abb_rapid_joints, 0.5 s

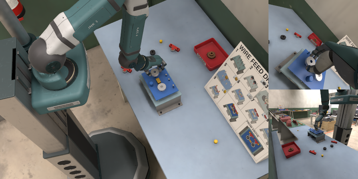R joints -19 61 134 -53 0, 410 133 992, 2 0 -100, 95 32 2, 33, tips 15 22 124, 24 70 125, 6 70 125. Torso joints 937. Base. Camera 315 -617 2138, -1 51 -86, 98 -18 -12
MoveAbsJ [-18.6,61.5,134.1,-53.4,-0.2], vmax, fine, tool0;
g_MoveTo 33.0;
Set_thumb [14.9,22.1,123.9];
Set_index [23.8,70.2,125.3];
Set_middle [6.0,70.0,124.7];
Set_torso [937.0];
Set_base [0.0,0.0,0.0];

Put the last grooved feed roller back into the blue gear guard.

MoveAbsJ [-18.7,63.2,133.1,-54.2,-0.2], vmax, fine, tool0;
g_MoveTo 18.4;
Set_thumb [15.4,34.2,121.4];
Set_index [23.0,64.2,124.2];
Set_middle [5.9,65.0,123.4];
